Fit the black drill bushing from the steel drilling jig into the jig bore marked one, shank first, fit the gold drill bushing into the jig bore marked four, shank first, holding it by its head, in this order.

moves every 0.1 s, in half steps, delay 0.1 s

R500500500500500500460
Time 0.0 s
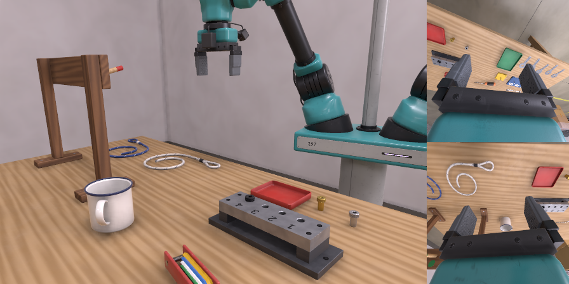C514 R501506465500600500581500441094 L615498390500600500581500442094

R502504489498500501460
R505512473495500503460
R510522449492500505460
R515530427488500507464
R517538411486500511500
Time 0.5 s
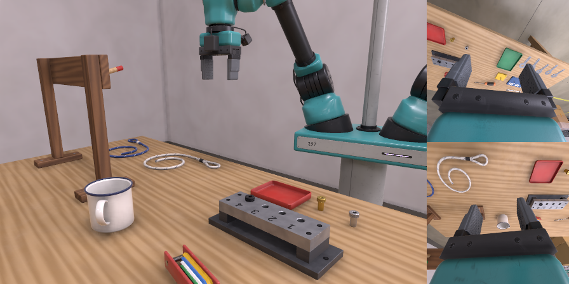C514 R503511454496600495581500441058 L615498390500600500581500442094

R518540406484500512500
R519544403483500511500
R521546402483500511500
R518548406484500512500
R518550406481500512500
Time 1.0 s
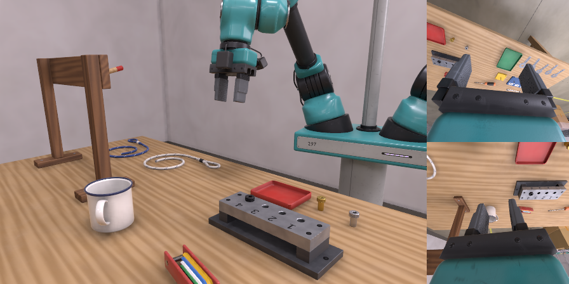C514 R508523429485597481581501441040 L615498390500600500581500442094

R519554407481498512500
R519556410483498511500
R515558412485500510500
R516560414485500510500
R518562416488500510500
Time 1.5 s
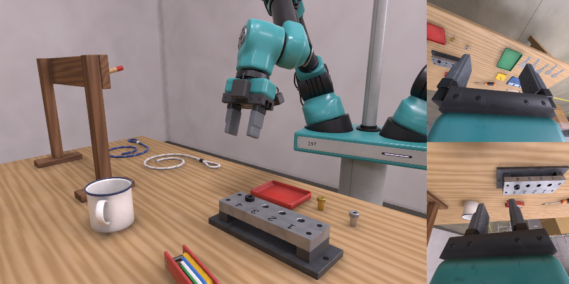C514 R513538405477592467581500442040 L615498390500600500581500442094

R516562421488500510500
R513550438488500507500
R507534455490500504500
R503520472493500504500
R500510486
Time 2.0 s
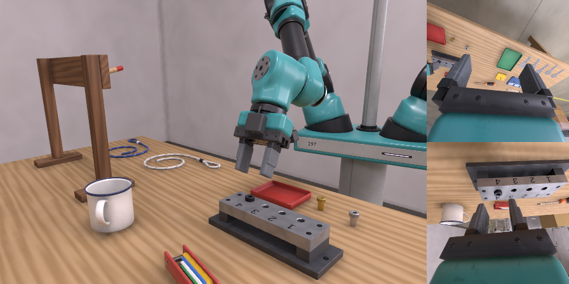C514 R516550390471587460581500441040 L615498390500600500581500442094

R501506494
hold
R500500500
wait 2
R499502498500498500491
R492506491
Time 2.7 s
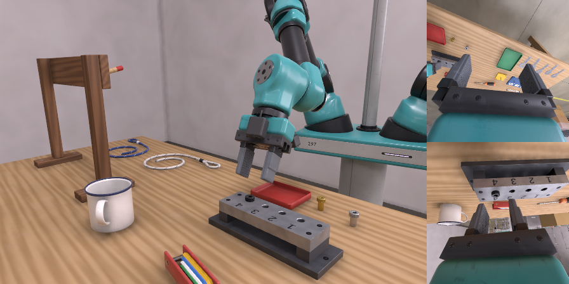C514 R516550389471587460581500442040 L615498390500600500581500442094

R485514484
R481520481
R482524483
R488524489
R495520496
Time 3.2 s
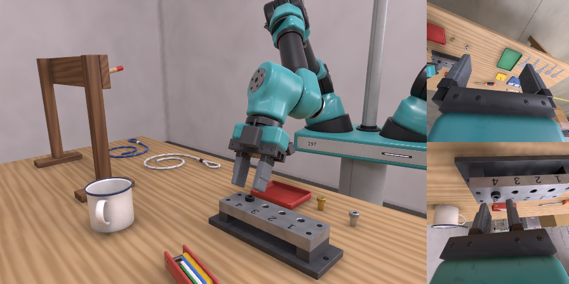C514 R512555385471587460582500442031 L615498390500600500581500442094

R500512500
R500508500
hold
hold
R500500500500502500469
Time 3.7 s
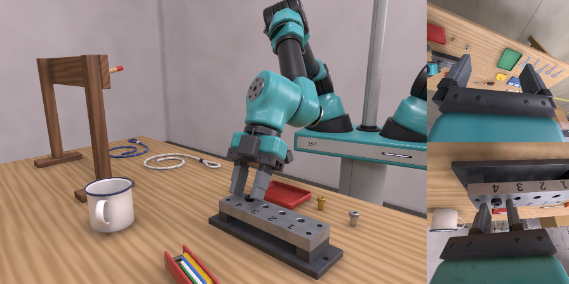C514 R512558385471587460582500442031 L615498390500600500581500442094

hold
hold
hold
hold
hold
R500488500
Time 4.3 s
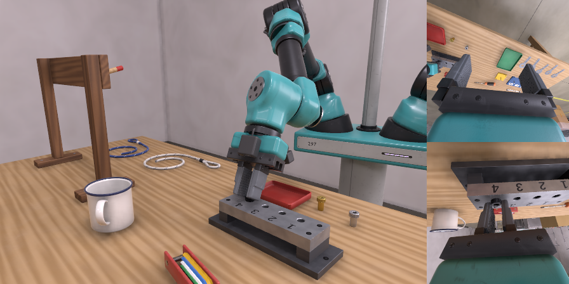C514 R512558385471587460581500441017 L615498390500600500581500442094

R500476500
R500466500
R502466496
R513468487
R525472472
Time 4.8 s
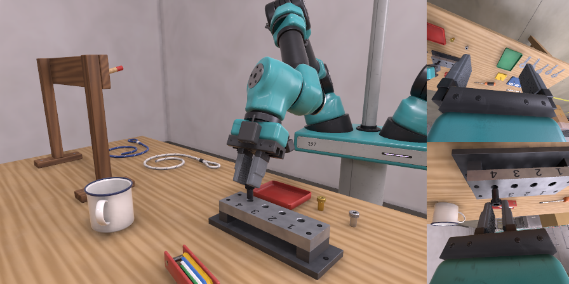C514 R512550384471587460581500441017 L615498390500600500581500442094

R544484453
R558496438
R563502434
R557504440
R539506457
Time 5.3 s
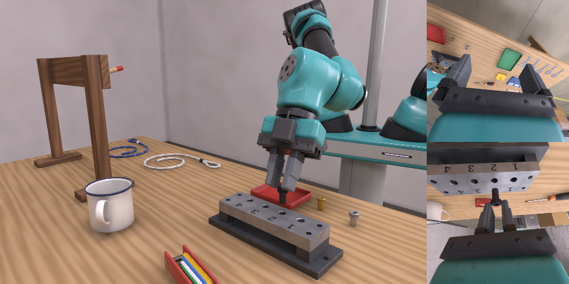C514 R526548369471587460581500441017 L615498390500600500581500442094

R523508473
R510508489
R504506495
R502502499
hold
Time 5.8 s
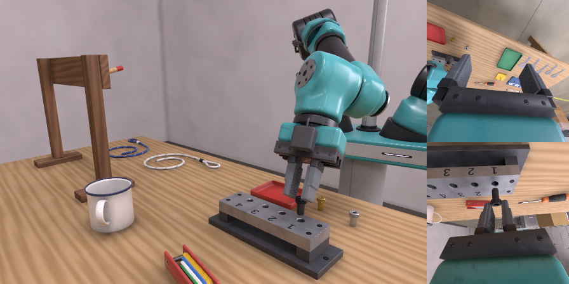C514 R530550365470587460581500441017 L615498390500600500581500442094

R500500500
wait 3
R500506500
R502512499499500503500
R502514499
R500510500
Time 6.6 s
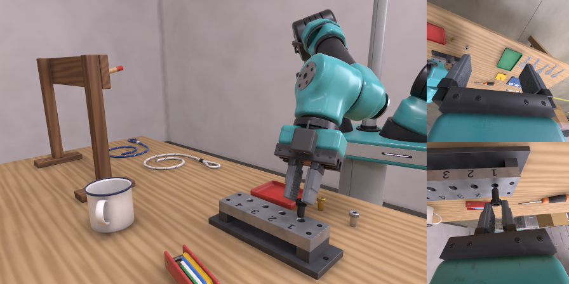C514 R530552365469586460581501441017 L615498390500600500581500442094

R498510501
R500512500
hold
hold
hold
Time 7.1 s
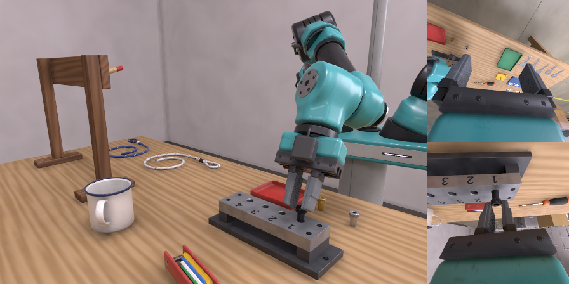C514 R530554365469586460581501441017 L615498390500600500581500442094

R500510500
R500518500
R500522500
R500516500
R500510500
R500506500
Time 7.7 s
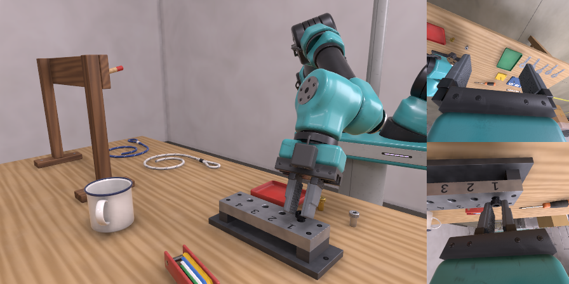C514 R530557365469586460581501441017 L615498390500600500581500442094

hold
hold
hold
R499500498500500500515
hold
hold
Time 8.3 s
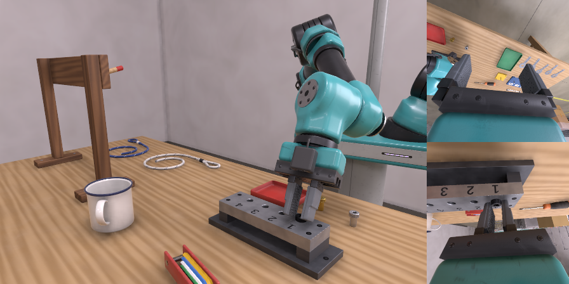C514 R530558365469586460581501441026 L615498390500600500581500442094

hold
hold
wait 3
R501482502
R503466505500500500508
R513468525
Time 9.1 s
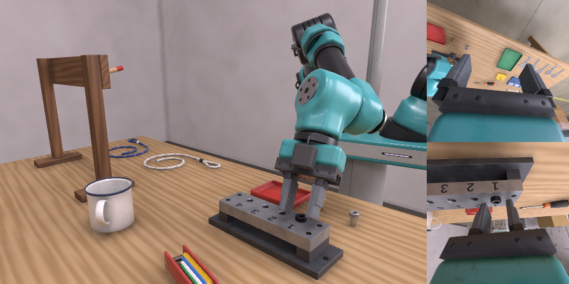C514 R530554365469586459581501441036 L615498390500600500581500442094

R527484547
R540492567
R549502581
R551506588501500497500
R553508592
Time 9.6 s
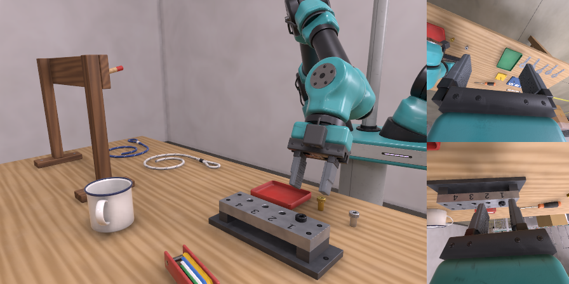C514 R541552383469586459581501441040 L615498390500600500581500442094

R553512587
R548518579501498497500
R534526557
R519530533
R507524512
